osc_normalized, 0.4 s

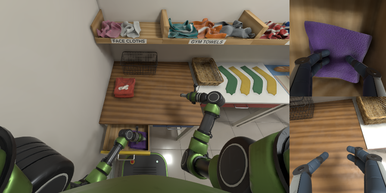R 553 -316 961, 64 -2 -77, -2 -100 0, 46, tips 0 -32 145, 12 31 147, -12 31 147. L 293 54 673, 6 0 -100, -2 -100 0, 40, tips 0 29 146, 12 -28 146, -12 -28 147. Base. Head 0 57. Camera 101 0 1639, 54 0 -84, 0 -100 0

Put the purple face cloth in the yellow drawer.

[0.002, 0.001, -0.001, 0.000, 0.000, 0.000, 0.28, 0.000, 0.000, 0.000, 0.000, 0.000, 0.000, 0.000, 0.000, 0.000, -0.002, 0.007, 0.137, 0.000, 0.000, 0.000, 0.34, 0.000, 0.000, 0.000, 0.000, 0.000, 0.000, 0.000, 0.000, 0.000, 0.000, 0.000, 0.000, 0.000, 0.000]
